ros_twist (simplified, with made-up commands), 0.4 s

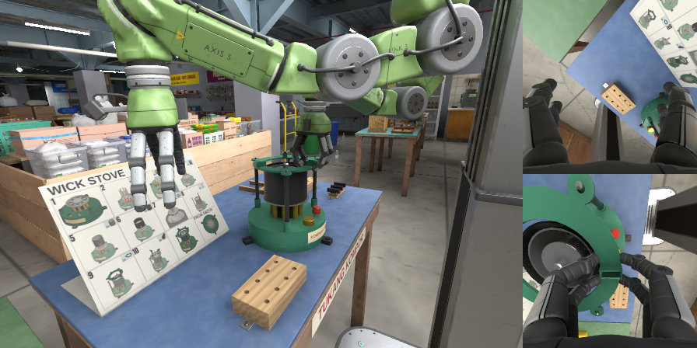R 299 40 999, 5 0 -100, -100 4 -5, 24, tips 19 -20 146, 18 20 146, -18 19 145, -18 -21 146. L 385 471 1057, 0 0 -100, 68 -74 0, 126, tips 18 83 141, 18 -82 142, -18 -82 142, -18 83 142. Base. Camera 39 728 1186, 51 -81 -28, -85 -52 -4

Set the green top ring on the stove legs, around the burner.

right_twist: {linear: {x: 0.000, y: 0.000, z: -0.002}, angular: {x: 0.00, y: 0.00, z: 0.00}}
right_gripper: {position: 0.021}
right_thumb: {thumb_x: -0.001, thumb_y: -0.065, thumb_z: 0.028}
right_index: {index_x: 0.000, index_y: 0.086, index_z: 0.042}
right_middle: {middle_x: 0.000, middle_y: 0.083, middle_z: 0.040}
right_ring: {ring_x: 0.000, ring_y: -0.087, ring_z: 0.045}
left_twist: {linear: {x: 0.000, y: 0.000, z: 0.000}, angular: {x: 0.00, y: 0.00, z: 0.00}}
left_gripper: {position: 0.126}
left_thumb: {thumb_x: 0.000, thumb_y: 0.000, thumb_z: 0.000}
left_index: {index_x: 0.000, index_y: 0.000, index_z: 0.000}
left_middle: {middle_x: 0.000, middle_y: 0.000, middle_z: 0.000}
left_ring: {ring_x: 0.000, ring_y: 0.000, ring_z: 0.000}
cmd_vel: {linear: {x: 0.000, y: 0.000}, angular: {z: 0.000}}
